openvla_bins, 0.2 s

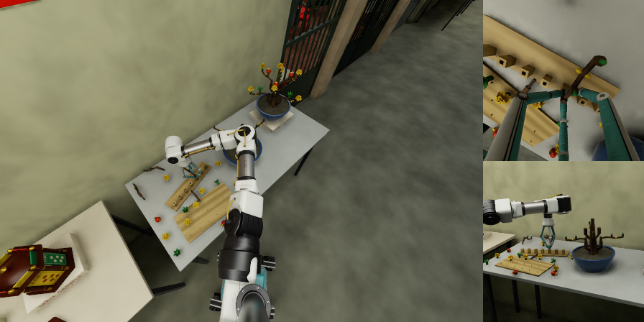R -297 94 1107, 14 60 79, 55 -71 44, 10, tips 0 -8 198, 9 5 198, -14 8 198. Base. Head -83 58. Camera 1054, 0 -53 -85

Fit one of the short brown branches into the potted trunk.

128 128 128 128 128 128 0 128 128 128 127 128 128 129 128 128 128 128 128 128 128
